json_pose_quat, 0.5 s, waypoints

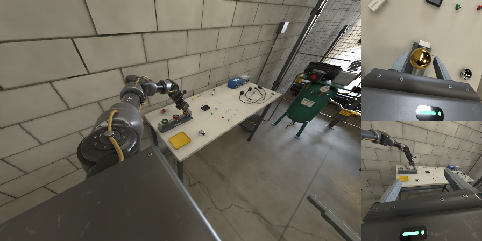R 413 -43 407, 31 95 -7, 88 -26 40, 110. L 588 679 87, 50 4 -87, 10 -99 1, 62. Camera 98 69 662, 44 61 -66, 81 -58 0
{"right": {"position": [0.413, -0.043, 0.407], "rotation": [0.278, -0.492, -0.541, -0.623], "gripper": 0.110}, "left": {"position": [0.588, 0.679, 0.087], "rotation": [0.010, -0.965, -0.050, -0.258], "gripper": 0.062}}

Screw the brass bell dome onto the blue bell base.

{"right": {"position": [0.414, -0.043, 0.406]}, "left": {"position": [0.588, 0.681, 0.087], "rotation": [0.154, -0.775, -0.577, -0.209]}}
